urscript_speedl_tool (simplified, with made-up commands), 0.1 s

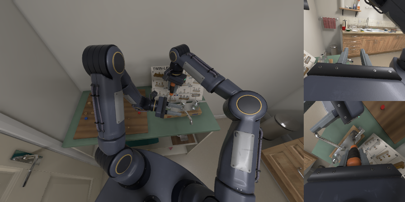R 122 468 456, 1 100 0, -80 1 60, 29. L 146 485 318, 98 5 -21, -21 0 -98, 36. Base. Head 25 52. Camera 1584, 0 79 62, 100 0 0

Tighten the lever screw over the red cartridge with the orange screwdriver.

right: speedl(in_tool([-0.004, -0.006, -0.001, -0.02, 0.02, 1.95]), a=5)
right: rq_move(254)
left: speedl(in_tool([0.000, 0.000, 0.000, 0.00, 0.00, 0.00]), a=5)
left: rq_move(172)
set_base([0.000, 0.000, 0.00])
set_head([0.00, 0.00])
